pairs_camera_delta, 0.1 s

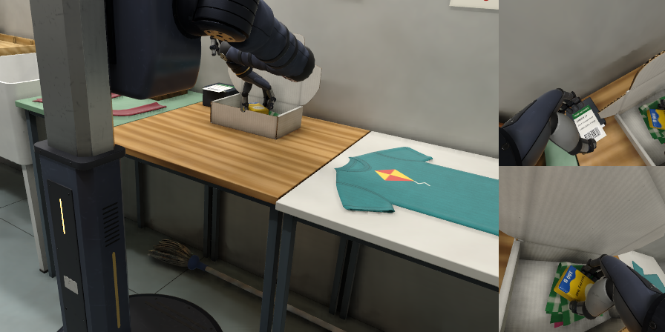R 22 -196 1468, -6 92 38, 91 -11 39, 49, tips 14 13 124, 21 77 125, 5 77 125, -12 77 122, -27 76 109. L -103 -409 1578, 4 100 8, -57 9 -82, 66, tips 15 -6 124, 21 -87 125, 4 -87 125, -12 -88 122, -28 -90 109. Base. Camera 445, 6 -92 -39

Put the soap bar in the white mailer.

R: position x=-1 y=+16 z=+6 rotation rx=+0.2 ry=+0.0 rz=+0.0 grip=-15 thumb thumb_x=-1 thumb_y=+35 thumb_z=-9 index index_x=+0 index_y=-19 index_z=-4 middle middle_x=+0 middle_y=-12 middle_z=-2 ring ring_x=+0 ring_y=-4 ring_z=-1 little little_x=+0 little_y=-1 little_z=+0 | L: position x=+0 y=+0 z=+0 grip=+1 thumb thumb_x=+0 thumb_y=+0 thumb_z=+0 index index_x=+0 index_y=+0 index_z=+0 middle middle_x=+0 middle_y=+0 middle_z=+0 ring ring_x=+0 ring_y=+0 ring_z=+0 little little_x=+0 little_y=+0 little_z=+0 | base forward=+0 left=+0 turn_left=+0.0
